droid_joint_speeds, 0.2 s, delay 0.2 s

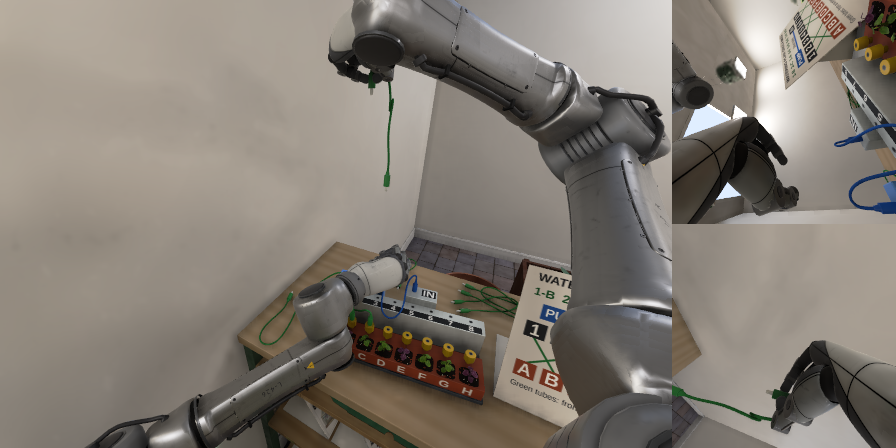R joints 97 78 -48 122 59 -104 3, 589 -365 622, 41 -76 -50, 88 47 0, 0, tips 18 39 122, 19 61 123, 7 48 68, -11 46 60. L joints 58 -3 -67 84 -9 -15 -7, 537 -402 253, 73 -65 -21, 56 75 -34, 20, tips 14 -26 134, 16 -77 136, 7 -47 81, -11 -44 71. Torso joints 701. Base. Head -28 28. Camera 136 -46 628, 77 -42 -47, -47 -88 0

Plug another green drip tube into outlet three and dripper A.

[0.00, -0.01, 0.00, 0.00, 0.00, 0.00, 0.00, 1.00, -0.005, 0.000, 0.000, 0.000, 0.000, 0.000, 0.000, 0.000, 0.000, 0.000, 0.000, 0.000, 0.95, 0.13, -0.34, -0.45, 0.55, 0.72, 0.38, 0.87, 0.005, -0.030, -0.006, 0.000, 0.018, -0.005, 0.000, 0.000, 0.000, 0.000, 0.001, 0.001, 0.000, 0.000, 0.000, 0.00, 0.00, 0.00]
